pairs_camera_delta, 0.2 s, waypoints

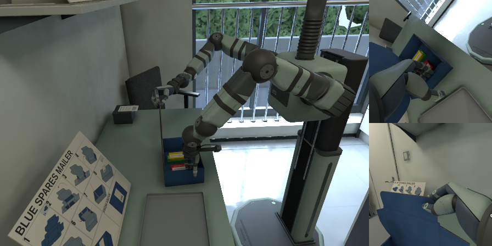R -106 -82 1021, -4 83 -55, -95 -21 -25, 0, tips 14 34 104, 19 45 106, 4 43 104, -11 40 102. L 35 179 918, 4 95 31, 12 30 -95, 49, tips 13 -7 105, 17 -69 105, 4 -69 105, -10 -71 102. Base. Camera 693, -2 -88 -48

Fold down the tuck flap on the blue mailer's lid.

R: position x=+1 y=+2 z=+2 rotation rx=-2.3 ry=-7.6 rz=+13.9 thumb thumb_x=+3 thumb_y=+27 thumb_z=-15 index index_x=-3 index_y=-22 index_z=-11 middle middle_x=+1 middle_y=-6 middle_z=-3 ring ring_x=+1 ring_y=-3 ring_z=-2 | L: position x=+1 y=+8 z=+2 rotation rx=-0.8 ry=+0.1 rz=-0.5 grip=+2 thumb thumb_x=+0 thumb_y=+0 thumb_z=+0 index index_x=+1 index_y=-3 index_z=+0 middle middle_x=-1 middle_y=-2 middle_z=+0 ring ring_x=+0 ring_y=+0 ring_z=+0 | base forward=+0 left=+0 turn_left=+0.0
